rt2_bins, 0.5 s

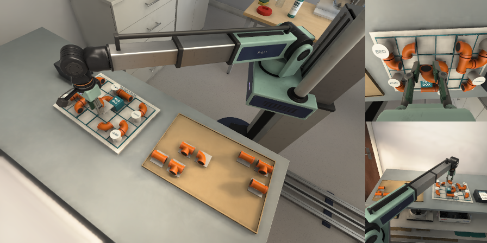R 749 473 99, 0 0 -100, 94 -33 0, 30. Base. Camera 361 837 711, 6 -56 -83, -96 -25 10

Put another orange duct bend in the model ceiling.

0 129 128 122 128 128 128 207 128 128 128
